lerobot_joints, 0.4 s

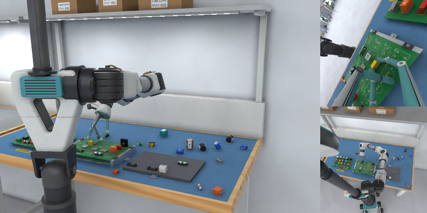R joints 83 22 -107 64 -49 92 -124, 446 5 53, -66 25 -71, 67 -24 -70, 48, tips 0 53 154, 18 8 201, -17 7 201. Torso joints 378. Base. Camera -1000 -470 599, 97 8 -25, 8 -100 -2
{"j1.pos": 83.4, "j2.pos": 21.7, "j3.pos": -107.0, "j4.pos": 63.7, "j5.pos": -49.1, "j6.pos": 91.8, "j7.pos": -123.8, "grip.pos": 28, "thumb_x.pos": 0.0, "thumb_y.pos": 53.3, "thumb_z.pos": 154.0, "index_x.pos": 18.2, "index_y.pos": 7.9, "index_z.pos": 201.2, "middle_x.pos": -17.3, "middle_y.pos": 6.8, "middle_z.pos": 201.1, "t1.pos": 378.3, "forward.pos": 0.0, "left.pos": 0.0, "turn_left.pos": 0.0}

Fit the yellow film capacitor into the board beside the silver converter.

{"j1.pos": 83.3, "j2.pos": 21.7, "j3.pos": -107.0, "j4.pos": 63.8, "j5.pos": -49.1, "j6.pos": 91.7, "j7.pos": -123.8, "grip.pos": 33, "thumb_x.pos": 0.0, "thumb_y.pos": 53.3, "thumb_z.pos": 153.9, "index_x.pos": 24.2, "index_y.pos": 11.9, "index_z.pos": 201.2, "middle_x.pos": -22.3, "middle_y.pos": 9.8, "middle_z.pos": 200.1, "t1.pos": 378.3, "forward.pos": 0.0, "left.pos": 0.0, "turn_left.pos": 0.0}
